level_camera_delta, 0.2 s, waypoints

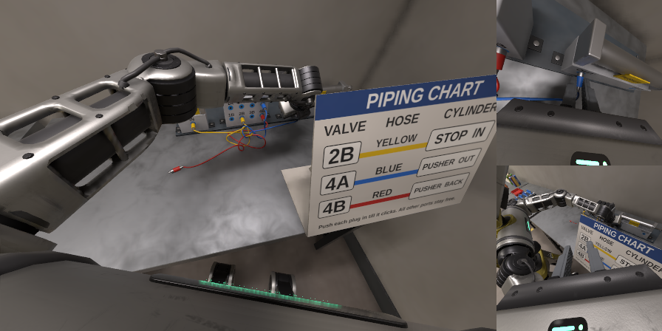R 362 4 92, -78 47 42, 47 0 88, 28. L 164 353 494, 16 78 60, 92 -34 19, 12. Base. Head 8 53. Camera 406, 0 80 60, 100 0 0

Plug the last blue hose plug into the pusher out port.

R500500501500500500500 L498499506503499500489 B500500500
